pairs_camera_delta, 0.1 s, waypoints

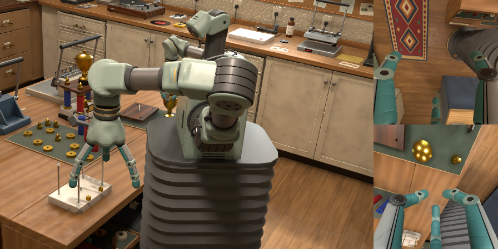R -83 -122 2205, -10 91 41, 80 31 -51, 34, tips 0 -25 147, 21 13 147, -22 12 147. L -193 116 1163, -9 91 41, -12 -42 90, 142, tips 0 82 147, 71 -41 147, -71 -41 147. Base. Camera 1019, 9 -91 -41

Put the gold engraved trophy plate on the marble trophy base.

R: position x=+51 y=+16 z=+81 rotation rx=+0.9 ry=-4.6 rz=-2.4 grip=+1 thumb thumb_x=+0 thumb_y=+0 thumb_z=+0 index index_x=+0 index_y=+0 index_z=+0 middle middle_x=+0 middle_y=+0 middle_z=+0 | L: position x=+0 y=+0 z=+0 | base forward=+0 left=+0 turn_left=+0.0
